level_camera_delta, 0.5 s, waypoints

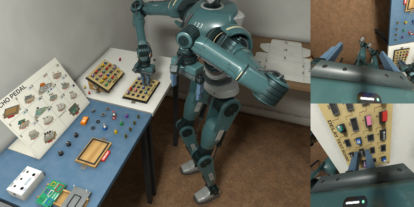R -96 933 1294, 0 100 0, -93 0 37, 19. L 86 608 791, 0 100 -1, -69 0 72, 110. Base. Camera 1817, -3 65 76, 100 4 0

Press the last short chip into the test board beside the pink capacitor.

R501472514500487500500 L500500500 B500500500
